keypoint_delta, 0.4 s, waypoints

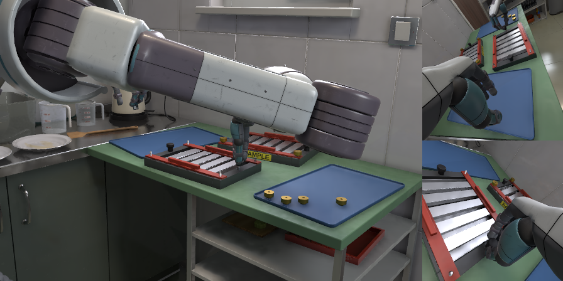R 92 404 1278, -2 100 0, 9 1 100, 16, tips 21 39 153, 30 77 155, 6 75 154. L -304 313 1631, 0 100 0, -94 0 35, 35, tips 21 -30 154, 30 -85 154, 5 -86 154. Base. Camera 477, 1 27 96, 100 -2 0

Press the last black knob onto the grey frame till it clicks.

R500511501501499514498499484t501511497i500489496m500498499 L500500500505500499496500502i500501500m500501500 B500500500
